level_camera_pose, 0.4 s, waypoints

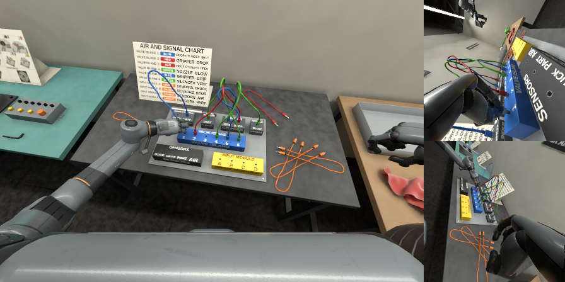R 469 405 214, 1 100 1, -64 0 77, 10, tips 17 28 107, 26 65 109, 6 44 75, -13 40 67. L -135 619 460, 35 76 55, -92 40 4, 3, tips 11 -37 123, 24 -54 125, 6 -59 126, -13 -49 121. Base. Head 0 57. Camera 715, 0 84 54, 100 0 0
R617601304501600501436500577010t500500500i500500500m500500500r500500500 L466655365535576555408540504003t500500500i500500500m500500500r500500500 B500500500 E500500

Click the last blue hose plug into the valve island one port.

Rt500499500m500500499r500499501 L466656365535576555408540504000t511463481i498522489m500516493r500501499
